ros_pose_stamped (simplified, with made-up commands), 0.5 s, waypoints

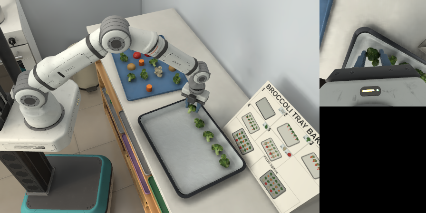R 700 90 47, 0 1 -100, 87 -50 0, 40. Base. Camera 514 -705 1030, 3 63 -78, 100 0 4
pose: {position: {x: 0.6998, y: 0.0900, z: 0.0471}, orientation: {x: -0.866, y: -0.501, z: -0.001, w: 0.002}}
gripper: {position: 0.0403}
base: {forward: 0.0000, left: 0.0000, turn_left: 0.000}

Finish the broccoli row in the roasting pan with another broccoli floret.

pose: {position: {x: 0.6994, y: 0.0901, z: 0.0225}, orientation: {x: -0.866, y: -0.501, z: -0.001, w: 0.003}}
gripper: {position: 0.0553}
base: {forward: -0.0002, left: 0.0000, turn_left: 0.000}
